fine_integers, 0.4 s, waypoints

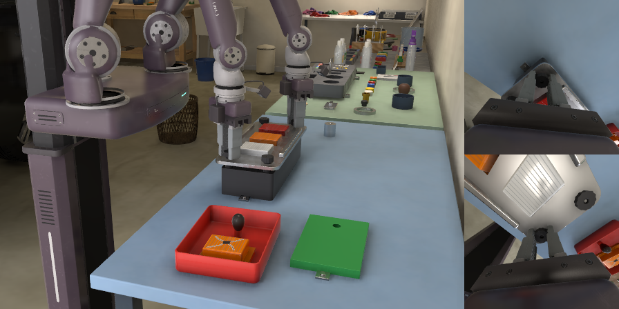R 309 -58 103, 0 0 -100, 82 -57 0, 25. L 412 241 102, 0 0 -100, 59 -81 0, 26. Base. Camera 621 -1135 491, -26 91 -33, 96 27 0
30930,-5779,10267,-27845,-14465,9,2480,41199,24142,10232,29849,9776,9,2649,0,0,0

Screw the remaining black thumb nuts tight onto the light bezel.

30999,-5858,10280,-28363,-13418,73,3780,41231,24163,10210,30186,8672,-19,3749,0,5,0
